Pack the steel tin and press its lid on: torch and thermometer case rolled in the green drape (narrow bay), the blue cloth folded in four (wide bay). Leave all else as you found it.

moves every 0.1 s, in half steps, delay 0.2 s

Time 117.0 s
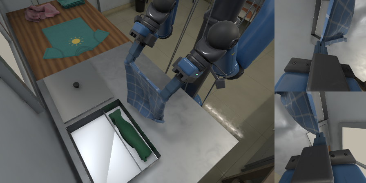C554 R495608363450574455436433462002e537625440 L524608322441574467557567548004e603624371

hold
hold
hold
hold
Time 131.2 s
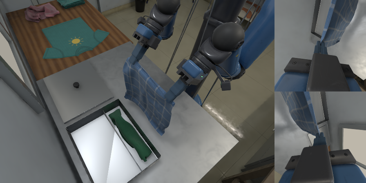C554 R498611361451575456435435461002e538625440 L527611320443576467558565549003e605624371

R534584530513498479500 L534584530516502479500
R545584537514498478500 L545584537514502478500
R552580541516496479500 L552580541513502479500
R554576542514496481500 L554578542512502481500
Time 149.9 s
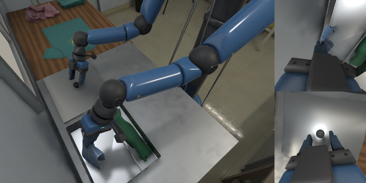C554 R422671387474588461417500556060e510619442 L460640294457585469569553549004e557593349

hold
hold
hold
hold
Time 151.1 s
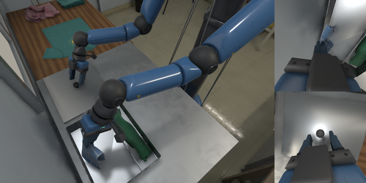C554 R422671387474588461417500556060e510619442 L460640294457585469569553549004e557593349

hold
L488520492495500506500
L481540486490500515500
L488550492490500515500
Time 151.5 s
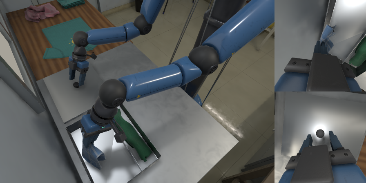C554 R422671387474588461417500556060e510619442 L460640294456584468569554549004e556593349

L503554503491500510500
L524554518497500503500
L543552530503502497500
L549550532505502491500
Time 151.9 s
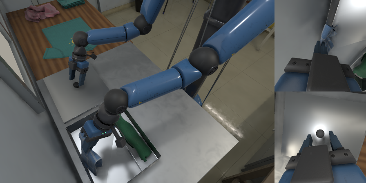C554 R421671387474588461417500556060e510619442 L459652293450578463564562545004e560598351

L547554534508500488500
L540556530509500487500
L534558525509500487500
L528558519509500490500
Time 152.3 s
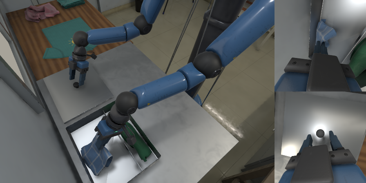C554 R422671387474588461417500556060e510619442 L469663300455583467568556547004e567605355

L522556514508500491500
L519550512506500490500
L515542510505500491500
L509524508
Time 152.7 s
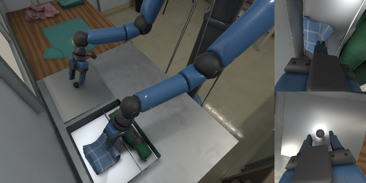C554 R422671387474588461417500556060e510619442 L475676304462588472572547551004e566604355

L503506503
hold
hold
L493474493499500501500
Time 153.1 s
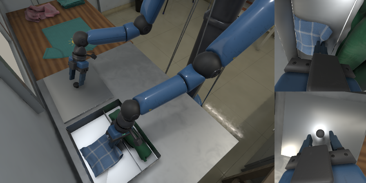C554 R422671387474588461417500556060e510619442 L476680305464590474573544552004e566604354

L485448490498500506500
L481426486496498507500
L481414486496494510500
L481404488501488511500
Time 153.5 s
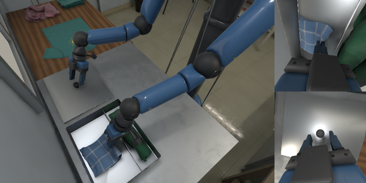C554 R422671387474588461417500556060e510619442 L474673304462588473572547551004e567605355

L484400488506482511500
L484396488509476511500
L485400490512468513500
L487424494522450520500
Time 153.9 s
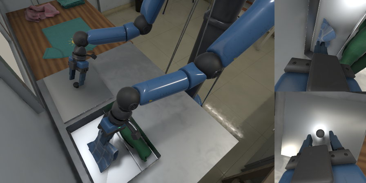C554 R422671387474588461417500556060e510619442 L470651301458586470562551560004e566604354

L491450495533434526500
L496470496537426527500
L497480497539424529500
L497486497539424529500
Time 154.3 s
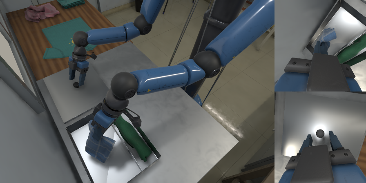C554 R422671387474588461417500556060e510619442 L468637299457585468523544587004e563601353

L499488499539424529500
L497490497539424529500
L494492498539424529500
L493498496539424529500
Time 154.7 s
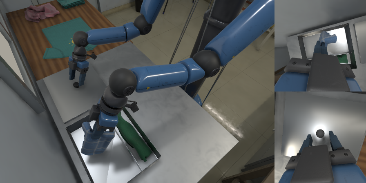C554 R422671387474588461417500556060e510619442 L467634299457585468462515591004e562600352

L494506495539424529500
L493510493539424529500
L490512494539424529500
L490512494539426529500
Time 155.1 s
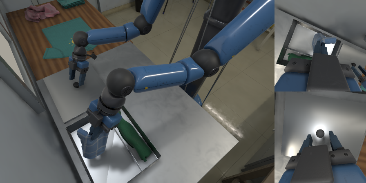C554 R422671387474588461417500556060e510619442 L465634298457585468419480555004e561598351

L491512495539424529500
L493512493539424529500
L493512493537428527500
L494508495528442522500
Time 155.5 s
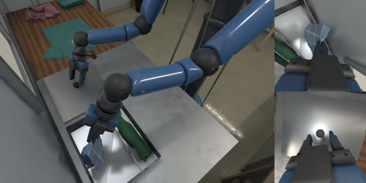C554 R422671387474588461417500556060e510619442 L463637296457585468412453493004e559596350

L494504498521460516500
L497502500512480508500
L500500500503494503500
hold
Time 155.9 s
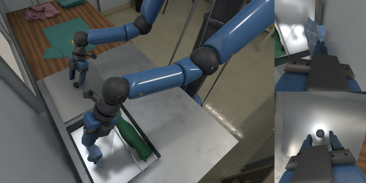C554 R422671387474588461417500556060e510619442 L462639295457585469430447452004e558595350

hold
hold
hold
L500500500500498500500
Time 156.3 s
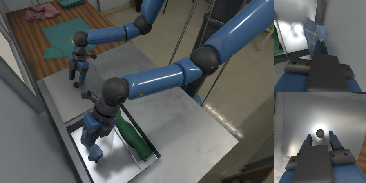C554 R422671387474588461417500556060e510619442 L462639295457585469430447452004e558595350

hold
hold
hold
hold
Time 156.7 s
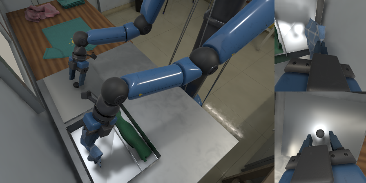C554 R422671387474588461417500556060e510619442 L462639295457585468431447451004e558595350

hold
hold
hold
L491520492
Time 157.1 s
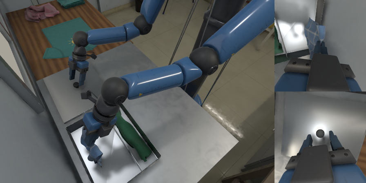C554 R422671387474588461417500556060e510619442 L462639295457585468431447451004e558595350

L481542486
L473552482500500503500
L478554483
L507544504500500500500
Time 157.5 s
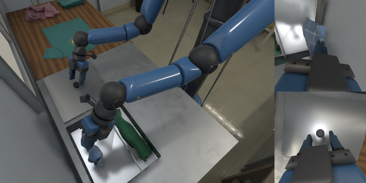C554 R422671387474588461417500556060e510619442 L459645293457585468431447451004e554589347

L540528527501500496500
L558522540504500496500
L559522542504500496500
L553532539505500494500
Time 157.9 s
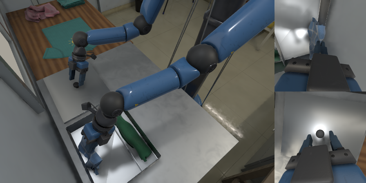C554 R421672387474588461417500556060e510619442 L462654295458585469430448451004e560597351

L544542531504500493500
L530554521504500493500
L516560512504500496500
L509562508
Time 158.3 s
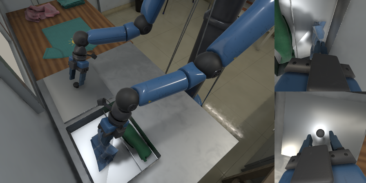C554 R422671387474588461417500556060e510619442 L473662303462588472428453450004e567605355

L509562505501500499500
L509554505501500499500
L507544504501500499500
L503528503
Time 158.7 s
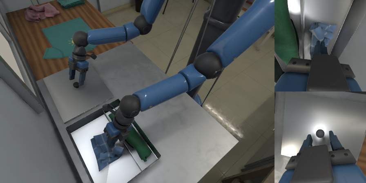C554 R422671387474588461417500556060e510619442 L476676305464589473427455449004e566605355

L501510501
hold
hold
R500500500 L485504490497500503500
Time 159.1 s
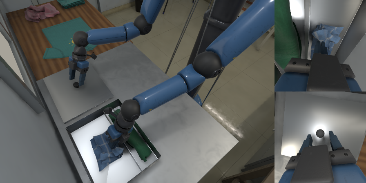C554 R422671387474588461417500556060e510619442 L476680305464589474427455449004e566604354

L470504479494500510500
L463506473492498512500
L464502474491498510500
L488486489499500501500
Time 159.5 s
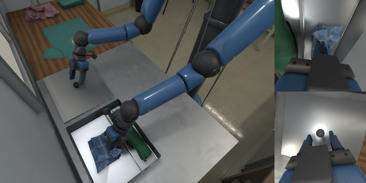C554 R422671387474588461417500556060e510619442 L472680302459587471429450450004e561598352

L512472508507500493500
L528478519508500488500
L537496527508500488500
L533516523507500493500
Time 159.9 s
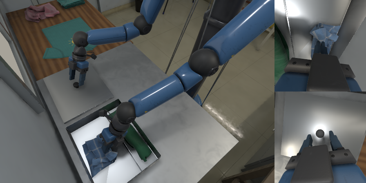C554 R421672387474588461417500556060e510619442 L470676301460587471429451450004e563601353

L519526514
L509520505
hold
hold
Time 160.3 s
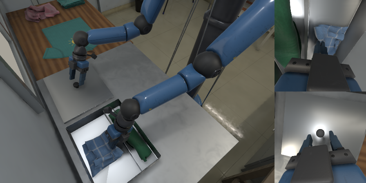C554 R422671387474588461417500556060e510619442 L476680305465590474427456448004e566604355

L501500501
hold
hold
L500500500500500500514
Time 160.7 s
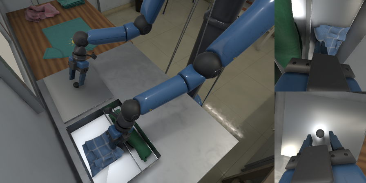C554 R422671387474588461417500556060e510619442 L477680305464590474427456448004e566604355

hold
hold
hold
hold
hold
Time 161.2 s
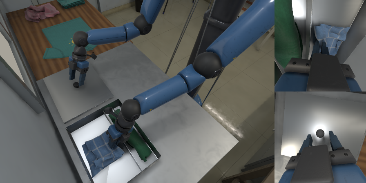C554 R422671387474588461417500556060e510619442 L477680306464590474427456448018e566604355

L501490501
L510468506
L519446514
L527428518
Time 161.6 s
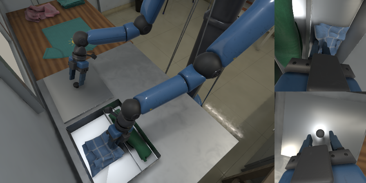C554 R421672387474588461417500556060e510619442 L477677306464590474427456448018e568606356

L538424517500502497500
L562436512501504496500
L584454505502506494500
L599474499502508491500
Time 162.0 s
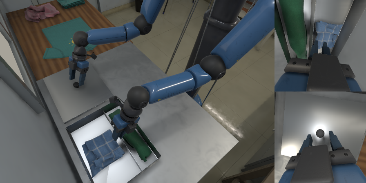C554 R422671387474588461417500556060e510619442 L486662310465590475425457449018e578614360

L609488495502510489500
L613492493503510487500
L614492494505510488500
L612492494504510490500
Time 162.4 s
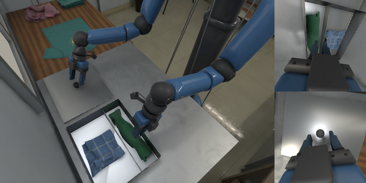C554 R422671387474588461417500556060e510619442 L509658309470593479419463454018e592620364

L612492494502510489500
L614492494503508487500
R500504497 L614492494503508487500
R497516492 L613492493503510487500
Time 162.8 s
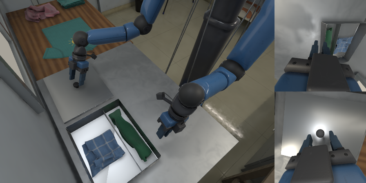C554 R422671387474588461417500556060e510619442 L534655308476596483413471459018e605624368

R492526488 L604494493504510490500
R491530486 L582496495502508491500
R492524488 L555498498501504493500
R495514493 L528498498501502496500
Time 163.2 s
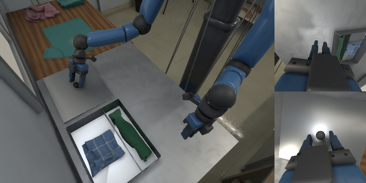C554 R420676385474588461417500556060e508618440 L556654307481597487409478465018e613625373

hold
hold
hold
R500500500500500500460
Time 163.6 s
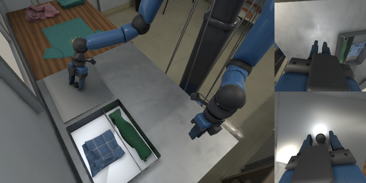C554 R420678384474588461417500556060e507618440 L559653307483598488408480466018e614625374

R500500500500500500460
R500500500500500500460
hold
R500500500500500500460
R500500500500500500460
R500500500500500500490
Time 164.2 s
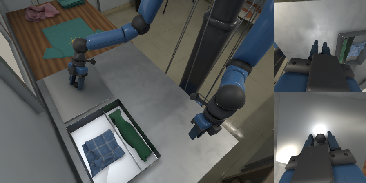C554 R420678384474588461417500556035e507618440 L559653307483598488408480466018e614625374

R500500500500500500490
R500500500500500500490
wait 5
R500474500
R500448500
R499422499
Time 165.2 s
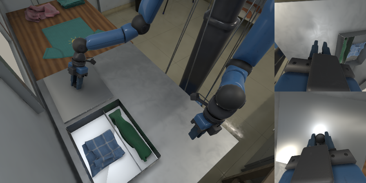C554 R420678384474589461417500556031e507618440 L559653307483598488408480466018e614626374

R504412496
R514418481
R527436460
R543464436
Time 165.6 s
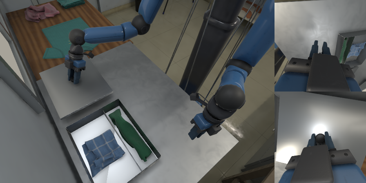C554 R420662383474589462417500556031e508618439 L559653307483598488408480466018e614625374

R553486422
R558496416
R560496414
R560498417
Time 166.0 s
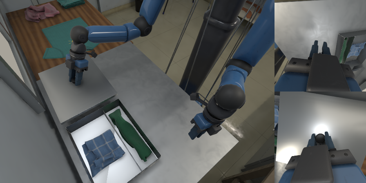C554 R430656369474589462417500556031e511618434 L559653307483598488408480466018e614625374

R559498418
R559496418
R558496416
R558496416
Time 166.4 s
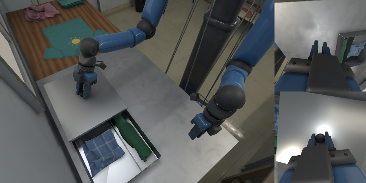C554 R443656350474589462417500556031e514617427 L559653307483598488408480466018e614625374

R560496417
R559496418
R559496418
R559496418
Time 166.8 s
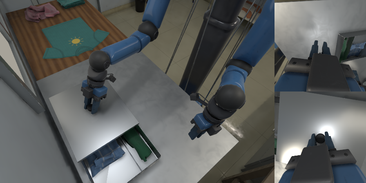C554 R456656331474589462417500556031e516614418 L559654307483598488408480466018e614625374

R558496416
R556496419
R554496427
R538508451
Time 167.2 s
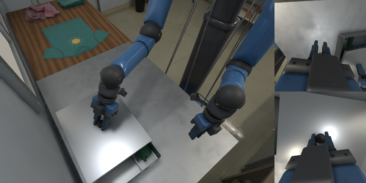C554 R468656313474589462417500556031e519607406 L559653307483598488408480466018e614625374

R520518475
R505512494
hold
hold
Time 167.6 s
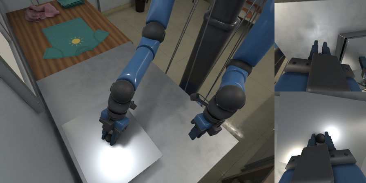C554 R475660303474589462417500556031e520604400 L559654307483598488408480466018e614625374

hold
hold
hold
R501506501503500500500
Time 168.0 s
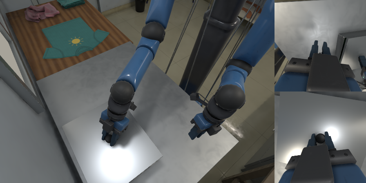C554 R475659303474589461417500556031e520604400 L559654307483598488408480466018e614625374

R503512503504500498500
R503508505504500498500
R502502510
R502504510499498501500
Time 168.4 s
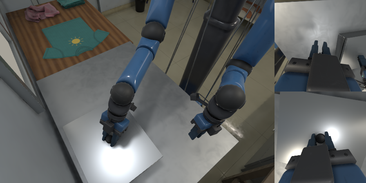C554 R475661303475590463417500556031e519603399 L559654307483598488408480466018e614625374

R503510508496500502500
R502512504496500502500
R502512504497500500500
R500508503497500500500
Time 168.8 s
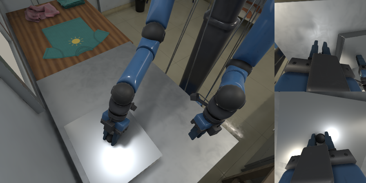C554 R476664305474589462417500556031e520605401 L559654307483598488408480466018e614625374

hold
hold
hold
R501514501
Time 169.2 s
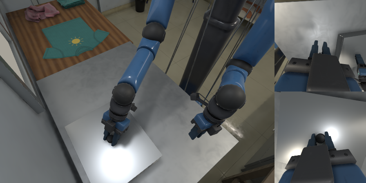C554 R476665305474588461417500556031e520605402 L559653307483598488408480466018e614625374

R501524501
R500534503
R502542504
R502552504
R502560504
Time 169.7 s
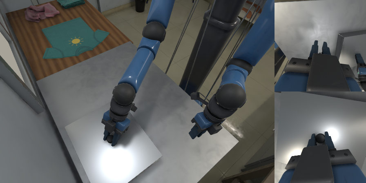C554 R476665305473587460417500556031e520605401 L560653308483598487408479466018e614625374

R502562504
R502560504
R494508492501500498500 L492508491
hold
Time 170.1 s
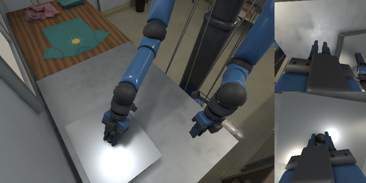C554 R476665305472587459417500556031e520605401 L560653308483598487408479466018e614625374

hold
hold
hold
hold
